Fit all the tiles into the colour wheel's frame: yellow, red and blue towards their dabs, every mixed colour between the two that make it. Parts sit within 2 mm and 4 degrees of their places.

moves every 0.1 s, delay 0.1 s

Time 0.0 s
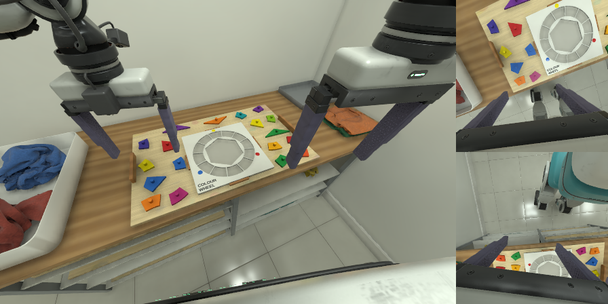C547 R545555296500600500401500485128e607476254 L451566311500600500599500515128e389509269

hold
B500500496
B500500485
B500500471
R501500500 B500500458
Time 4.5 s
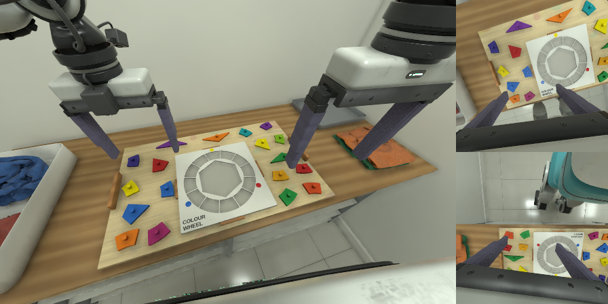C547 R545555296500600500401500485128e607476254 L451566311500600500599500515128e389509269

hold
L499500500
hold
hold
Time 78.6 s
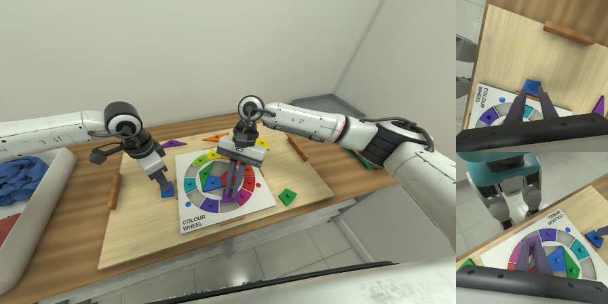C547 R500612304483588457407500537012e583555305 L444615316500600500431500573032e385536271

R497513492500495500500
R499509498500498500500
R500504500
hold
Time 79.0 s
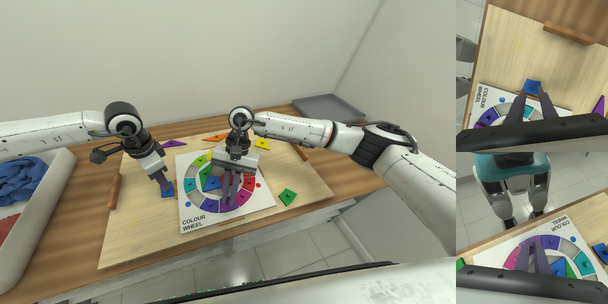C547 R499617301487589455404500529012e579557306 L444615316500600500431500573032e385536271

hold
hold
R500502501 L500506500
R499504501 L499512500
R499505500 L499515500
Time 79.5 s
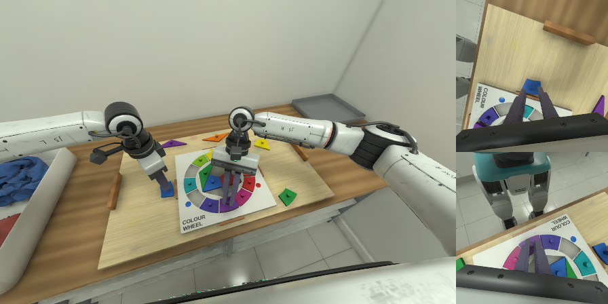C547 R499617301487589455404500529012e578558306 L444616316500600500432500573032e385537271

R500505500 L500516500
R500505500 L500512500
R500504500 L500507500
R500502500 L500503500
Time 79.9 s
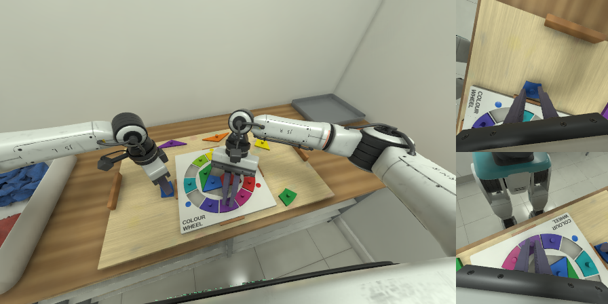C547 R498619301487588455404500529012e578559305 L444622316500600500432500573032e385540271

hold
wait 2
R500501500500500500520 L500499500500500500468
hold
hold
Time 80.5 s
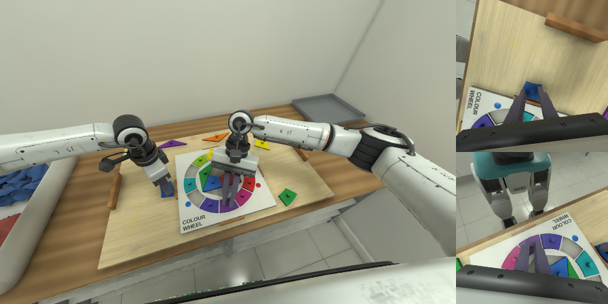C547 R498619301487588455404500529012e578559306 L444622316500600500432500573032e385540271

hold
hold
R500500500
R500498500 L500497500
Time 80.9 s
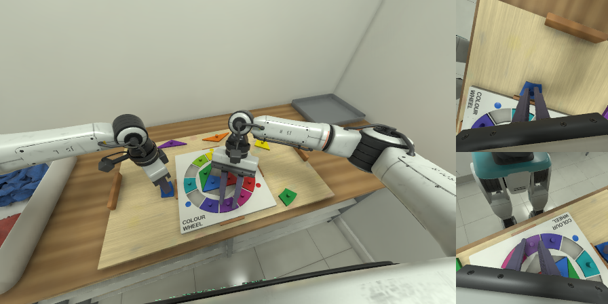C547 R498620301487588455404500529032e578559305 L444622316500600500432500573012e385540271

R500495500 L500492500
R501490502501502500500 L501485500500502500500
R503486505501505500500 L502478499500506500500
R506485512502509499500 L505477498499514500500
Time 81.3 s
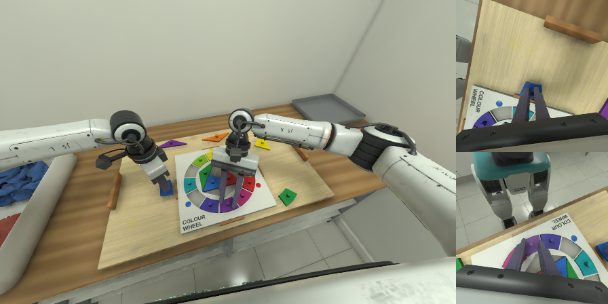C547 R499617301486589456405500530032e579558306 L444619316500600500432500574012e385538271

R510488519503515498500 L508481498499523500500
R514493526504521498500 L511489497500531500500
R517498531505525497500e514498496 L513495496500537500500e506494506
R517499533505526497500e522492493 L515499496500539500500
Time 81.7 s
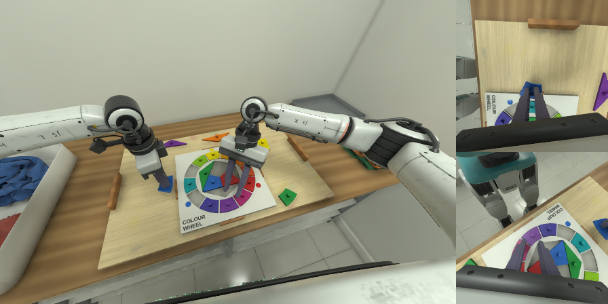C547 R504612311478591466416500555032e588554304 L448610315500600500467500594012e387534273

R518500533505527496500 L514501496500540500500
R518500533504527495500 L514500496500541500500
R518501533504527495500 L514500496500541500500
R518500534504527495500 L514500497500540500500
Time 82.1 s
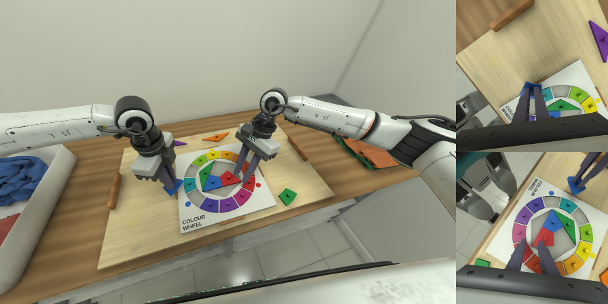C547 R511612326474595482446501584032e596550301 L454610313500600500528500596012e390534276

R518500533503527494500 L514500496500540500500
R518500533502527494500 L514500496500540500500
R518500533501527494500 L514500496500541500500e508497506
R518500533501527493500 L514500496500541499500e510498507
